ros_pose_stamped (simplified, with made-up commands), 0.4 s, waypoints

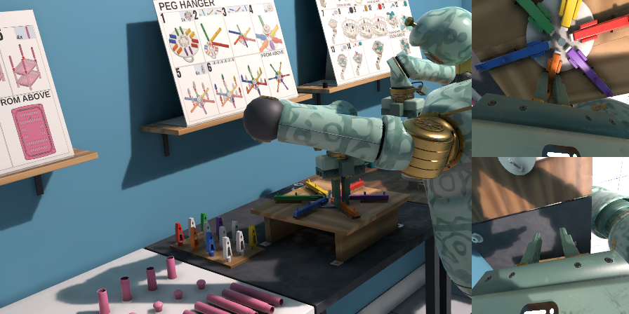R 409 -213 191, 1 0 -100, -100 0 -1, 36. L 391 129 112, 1 1 -100, -50 -86 -1, 11. Base. Camera -442 1325 610, 68 -69 -24, -72 -69 -9
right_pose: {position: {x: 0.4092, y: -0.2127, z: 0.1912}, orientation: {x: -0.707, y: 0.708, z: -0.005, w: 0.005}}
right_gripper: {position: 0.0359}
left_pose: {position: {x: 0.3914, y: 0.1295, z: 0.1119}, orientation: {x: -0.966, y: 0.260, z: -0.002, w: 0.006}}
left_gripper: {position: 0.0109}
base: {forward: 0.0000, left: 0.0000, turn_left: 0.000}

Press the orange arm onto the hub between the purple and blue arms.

right_pose: {position: {x: 0.4094, y: -0.2118, z: 0.1905}, orientation: {x: -0.706, y: 0.708, z: -0.005, w: 0.005}}
right_gripper: {position: 0.0534}
left_pose: {position: {x: 0.3920, y: 0.1294, z: 0.1105}, orientation: {x: -0.966, y: 0.260, z: -0.002, w: 0.006}}
left_gripper: {position: 0.0317}
